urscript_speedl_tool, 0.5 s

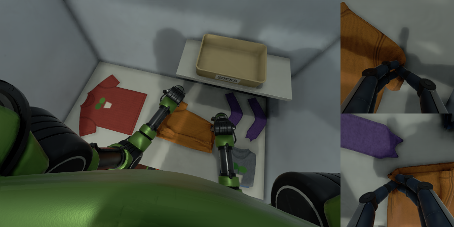R 263 857 284, 2 100 8, -36 8 -93, 0, tips 0 -7 146, 12 5 147, -12 6 147. L 45 849 445, 2 100 7, 27 -7 96, 0, tips 0 6 145, 12 -4 147, -12 -4 147. Base. Camera 891, 0 92 40, 100 0 0

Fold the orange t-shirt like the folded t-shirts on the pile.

speedl(in_tool([0.000, 0.008, -0.025, 0.30, -0.03, 0.00]), a=5) # right
rq_move(255) # right
set_thumb([0.000, 0.000, 0.000]) # right
set_index([0.000, 0.000, 0.000]) # right
set_middle([0.000, 0.000, 0.000]) # right
speedl(in_tool([0.004, -0.044, -0.065, -0.31, 0.00, 0.00]), a=5) # left
rq_move(255) # left
set_thumb([0.000, 0.000, 0.000]) # left
set_index([0.000, 0.000, 0.000]) # left
set_middle([0.000, 0.000, 0.000]) # left
set_base([0.000, 0.000, 0.000])
